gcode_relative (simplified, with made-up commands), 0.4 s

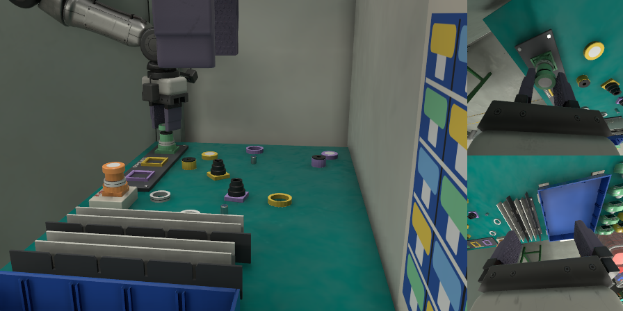R 385 -229 280, 0 0 -100, 0 -100 0, 94. L 157 390 72, 0 0 -100, 84 -55 0, 35. Base. Camera 467 -595 302, -15 95 -29, 99 16 -1

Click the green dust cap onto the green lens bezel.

T2 G91 G1 X-0.7 Y0.2 Z-2.2 A0.0 B0.0 C0.0 S25.1
